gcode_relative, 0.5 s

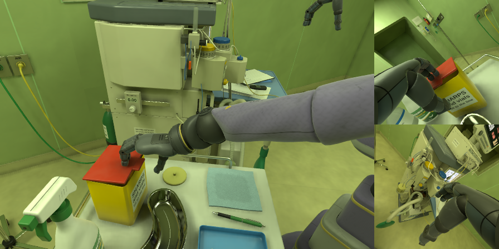R 412 33 1337, 0 0 -100, 100 0 0, 83, tips 17 -11 104, 26 92 107, 7 92 107. L 426 730 1086, 24 28 -93, -61 -70 -36, 60, tips 17 -2 105, 26 -78 106, 7 -78 106. Camera 63 897 1459, 64 -53 -55, -62 -78 3

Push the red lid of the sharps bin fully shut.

T1 G91 G1 X-0.6 Y-0.7 Z0.2
T2 G91 G1 X-0.5 Y-1.0 Z-16.2 A-0.3 B0.2 C0.0 S60.4
